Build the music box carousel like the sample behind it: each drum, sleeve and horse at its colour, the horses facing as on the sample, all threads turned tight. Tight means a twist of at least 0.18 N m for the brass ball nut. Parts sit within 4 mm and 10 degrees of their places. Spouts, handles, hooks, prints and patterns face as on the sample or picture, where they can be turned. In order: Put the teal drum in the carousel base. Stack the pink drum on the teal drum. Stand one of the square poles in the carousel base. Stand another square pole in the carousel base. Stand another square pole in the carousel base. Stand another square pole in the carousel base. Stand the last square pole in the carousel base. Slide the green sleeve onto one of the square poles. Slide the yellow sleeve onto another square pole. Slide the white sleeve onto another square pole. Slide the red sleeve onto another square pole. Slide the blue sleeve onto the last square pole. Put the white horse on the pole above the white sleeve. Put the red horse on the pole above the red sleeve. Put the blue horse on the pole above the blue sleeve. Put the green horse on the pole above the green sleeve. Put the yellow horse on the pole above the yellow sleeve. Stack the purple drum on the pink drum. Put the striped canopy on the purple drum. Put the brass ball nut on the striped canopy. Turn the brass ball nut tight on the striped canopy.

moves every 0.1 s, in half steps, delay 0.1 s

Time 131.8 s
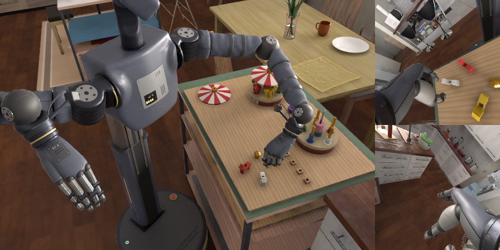C542 R432643359500600500577500436096t515488623i521606624m504606625r487607622l472604602e342618403 L568729445503600494588500548023t515479625i515427626m506457574r490460567l479461559e570652526

L480520481500536498500
L481520485500536498500
L486518488500536500500
L490516491500536500500
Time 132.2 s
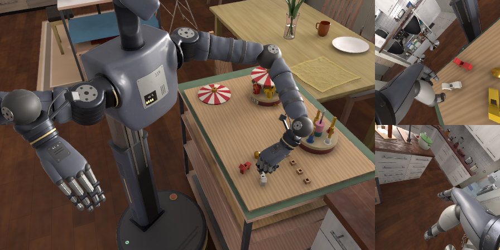C542 R432643359500600500577500436096t515488623i521606624m504606625r487607622l472604602e342618403 L564734441502600493598500521023t515479625i515427626m506457574r490460567l479461559e570655515

L494514492500532500500
L497510495500526500500e496502466
L498504500500516500500
hold
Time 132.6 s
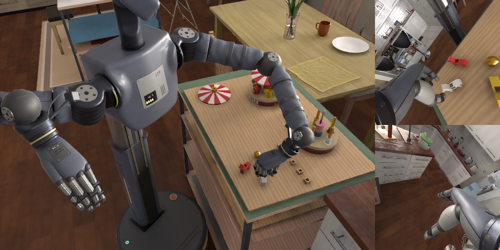C542 R432643359500600500577500436096t515488623i521606624m504606625r487607622l472604602e342618403 L562738439500600493600500497023t515479625i515427626m506457574r490460567l479461559e569657507

hold
hold
L500508500t500495500i500505500
L502516499502498500500i500506500
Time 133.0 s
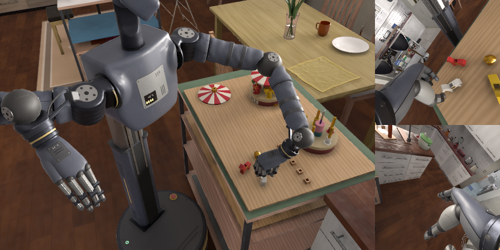C542 R432643359500600500577500436096t515488623i521606624m504606625r487607622l472604602e342618403 L562737440500600493600500495023t515479625i515427626m506457574r490460567l479461559e569657506

L500520498t500494500i500506500
L500522500t500495500i500506500
L500520502t500495500i501506500
L500514502t500495500i501506500
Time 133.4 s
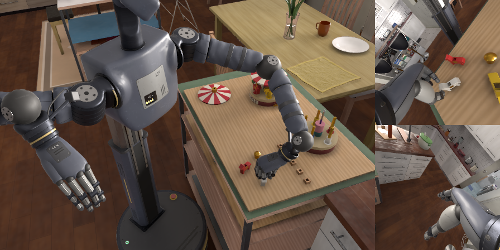C542 R432643359500600500577500436096t515488623i521606624m504606625r487607622l472604602e342618403 L562742439499600494600500496012t515473625i515434626m506457574r490460567l479461559e568660505

L500506500t500495500i501506500
L500502498t500495500i500506500
Lt500497499i500504499r500500499
L500502500t500493497i501507497m500500498r500500498l500499499
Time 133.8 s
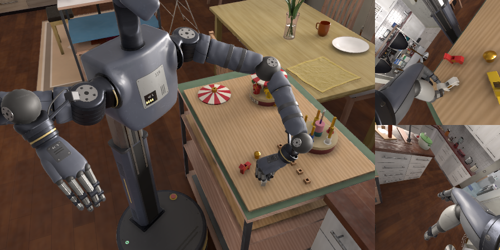C542 R432643359500600500577500436096t515488623i521606624m504606625r487607622l472604602e342618403 L562743439499600493600500496006t515469625i516439626m506457574r490460567l479461559e568661504

Lt501489496i502511495m500500497r500500497l501500497
Lt501488496i502511496m500500497r500500497l501499497
L500498500m500500497r500500497
L502490500500492500500m500500497r500500497l501499498
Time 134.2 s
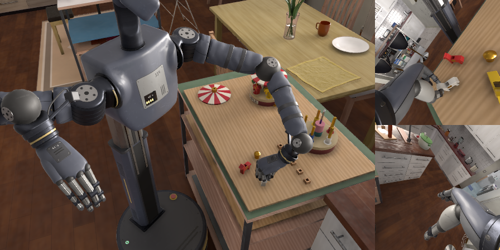C542 R432643359500600500577500436096t515488623i521606624m504606625r487607622l472604602e342618403 L562744439499600494600500496004t515468624i516441625m506456572r490460564l479461557e567661504

L503480503500484500500m500500497r500500497l500500498
L509476506500476500500
L516474512500468500500t501489497m500500497r500499497l500500498
L523470516498464500500e511474548
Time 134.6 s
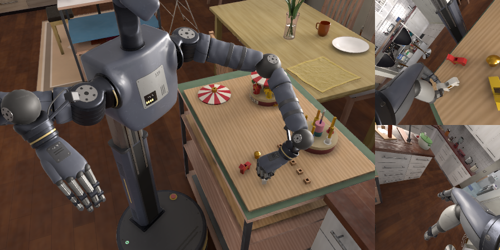C542 R432643359500600500577500436096t515488623i521606624m504606625r487607622l472604602e342618403 L563740440500600494600500507004t515468624i516440625m506456568r490460560l479460554e569659508

L530468520498462500500m500500497r500499497l500499498
L539466524500462500500
L547464528500464500500m500500497r500499498l500499499
L554462532500464500500
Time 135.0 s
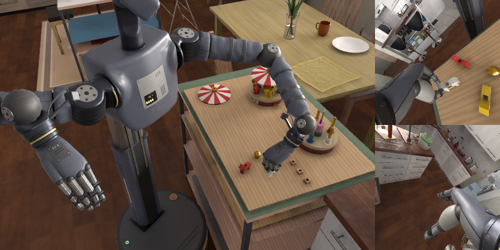C542 R432643359500600500577500436096t515488623i521606624m504606625r487607622l472604602e342618402 L570734444503600494594500534004t515468624i516440625m507456565r490459557l478459552e570654520

L559460537500462500500
L562460540500462500500
L566460541500462500500e494476548
L572460543500462500500e493474544
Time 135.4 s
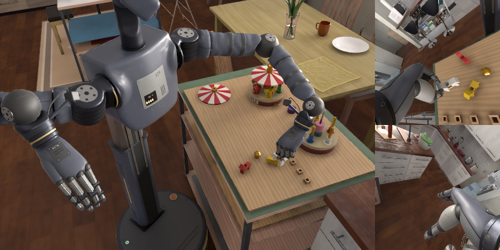C542 R432643359500600500577500436096t515488623i521606624m504606625r487607622l472604602e342618402 L583725452504600495580500559004t515468624i516440625m507456563r490458556l478459551e570650532

L573462545500462500500e495478536
L575462546500462500500
L577464548500462500500
L577466548500462500500
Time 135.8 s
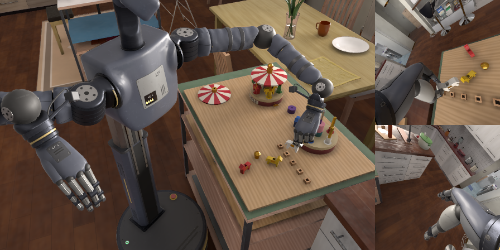C542 R432643359500600500577500436096t515488623i521606624m504606625r487607622l472604602e342618403 L601715463506600496557500582004t515468624i516440625m507456563r490458556l478459551e568645542

L577468546500462500500
L575470546500462500500
L573472545500462498500e497484512
L570476542502462499500
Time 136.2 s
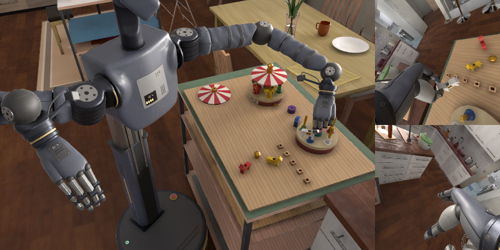C542 R432643359500600500577500436096t515488623i521606624m504606625r487607622l472604602e342618403 L618709473506600497530501595004t515468624i516440625m507456563r490458556l478459551e567642546

L566482539502462500500
L563488538500462500500
L557492535500462498500
L552496531500462498500
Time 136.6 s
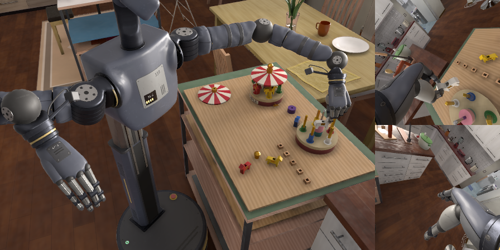C542 R432643359500600500577500436096t515488623i521606624m504606625r487607622l472604602e342618403 L631705481506600500505500600004t515468624i516440625m507456563r490458556l478459551e567642546

L545500528500462498500
L536510521500462498500
L529516517500462500500
L520522511500462500500e498494508
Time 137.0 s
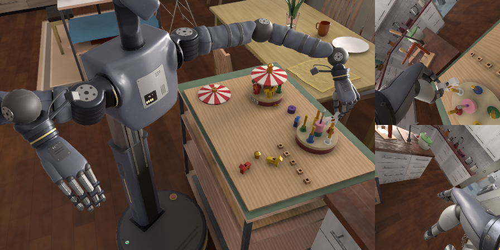C542 R432643359500600500577500436096t515488623i521606624m504606625r487607622l472604602e342618403 L641705487507600502476500597004t515468624i516440625m507456563r490458556l478459551e566642547

L511528507500466498500e500496508
L505530503500480498500e497502505
L502528500e501508496
L500518498
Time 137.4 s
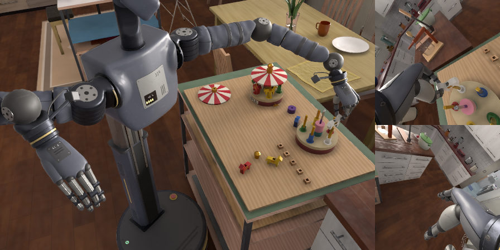C542 R432643359500600500577500436096t515488623i521606624m504606625r487607622l472604602e342618403 L644712489506600503454500589004t515468624i516440625m507456563r490458556l478459551e566642548

hold
hold
L498498501t502489497m500499500r499499499l500499499
hold
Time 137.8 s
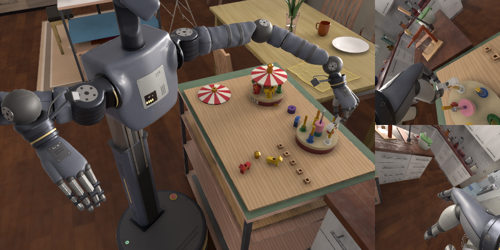C542 R432643359500600500577500436096t515488623i521606624m504606625r487607622l472604602e342618402 L644714489506600503454500589004t515468624i516440625m507456563r490458556l478459551e566642547

hold
L500502500
L500504500498498500500
L500508500499498498500
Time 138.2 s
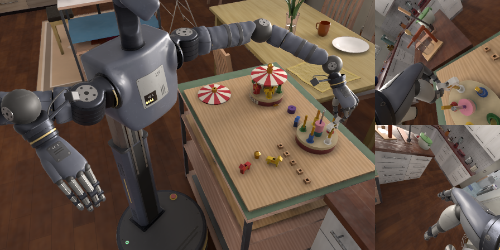C542 R432643359500600500577500436096t515488623i521606624m504606625r487607622l472604602e342618402 L644714489507600503454500589005t516468624i516440625m507455563r490457555l478458551e566643548

L500510500499498498500
L498510500
L498508500
L500508500
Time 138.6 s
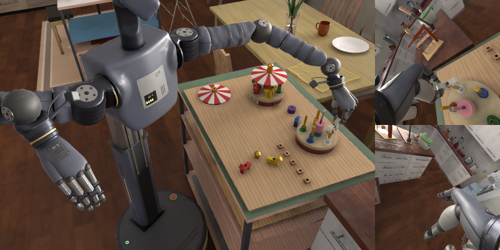C542 R432643359500600500577500436096t515488623i521606624m504606625r487607622l472604602e342618402 L644716489508600502453502588005t516468624i516440625m507455563r490457555l478458551e566643548

L500506500
hold
hold
L500508500
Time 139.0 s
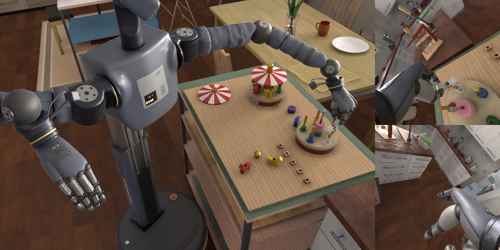C542 R432643359500600500577500436096t515488623i521606624m504606625r487607622l472604602e342618402 L644717489508600502453501588005t516468624i516440625m507455563r490457555l478458551e566644548

L500522500
L500536500
L500544500
L500540500
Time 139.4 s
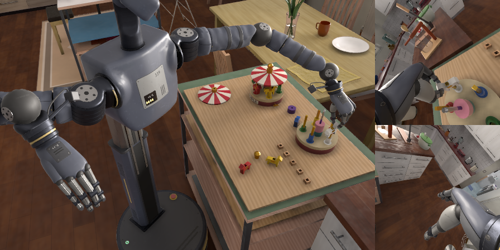C542 R432643359500600500577500436096t515488623i521606624m504606625r487607622l472604602e342618403 L644723489508600502453501588005t516468624i516440625m507455563r490457555l478458551e566646547

L500530500
L500520500
L498514500
hold
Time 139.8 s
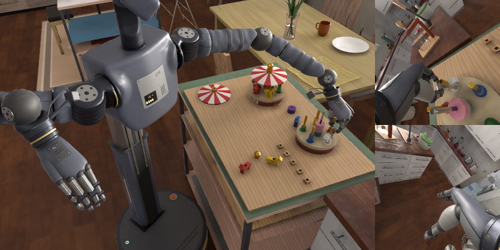C542 R432643359500600500577500436096t515488623i521606624m504606625r487607622l472604602e342618403 L644729489508600502453501588005t516468624i516440625m507455563r490457555l478458551e566650545

L500502500
hold
hold
Lt501492498i501509497
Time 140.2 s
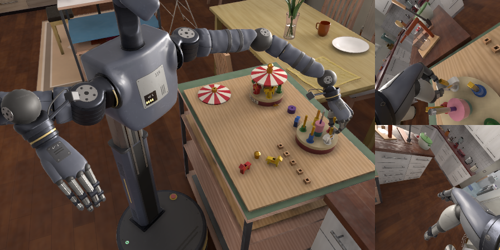C542 R432643359500600500577500436096t515488623i521606624m504606625r487607622l472604602e342618403 L644729489508600502453502588005t516468624i516440625m507455563r490457555l478458551e566651544

L500498500t500497499i500503499
L500496500t500501500i500499500
L500494500t500502500i500498500
L500482500500502500500t500503500i500497500
L498468500500506500500t500504500i500496500
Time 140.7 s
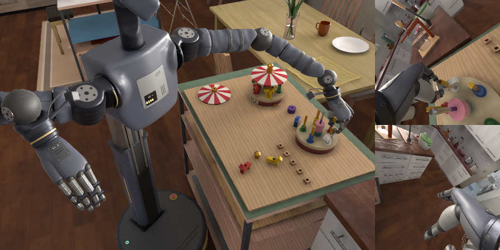C542 R432643359500600500577500436096t515488623i521606624m504606625r487607622l472604602e342618403 L644729489508600502453502588008t515469624i516439625m507455563r490457555l478458551e566650544

L494462499500520500500t500509500i500489500m500502503r500502504l501502503e501482502
L492462500500532500500i499491500m500503505r500501503l501503505
L486466497500536500500m500501509r500502506l500501503
L481474493500538500500l501501505
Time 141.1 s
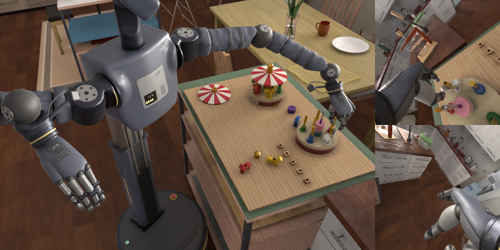C542 R432643359500600500577500436096t515488623i521606624m504606625r487607622l472604602e342618402 L642720489508600501469502595020t515478624i515428625m507458567r490459559l478460554e567647545

L475478492500538500500i500499500m500499505l501501504
L469480490501538502500r500500502l501501504
L466482489501538502500r500500502
L462486488500538500500r500500502
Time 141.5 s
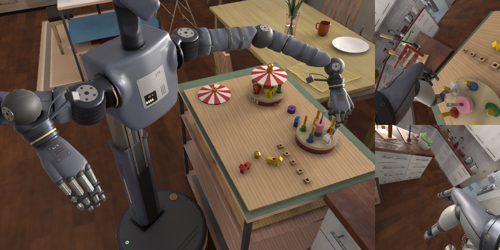C542 R432643359500600500577500436096t515488623i521606624m504606625r487607622l472604602e342618403 L637716487508600499494501600022t515479624i515427625m507457573r490460563l479461558e567647544

L456492487500536500500r500500502
L452494486500536500500
L449496483500538502500
L447500483501538502500e500490498
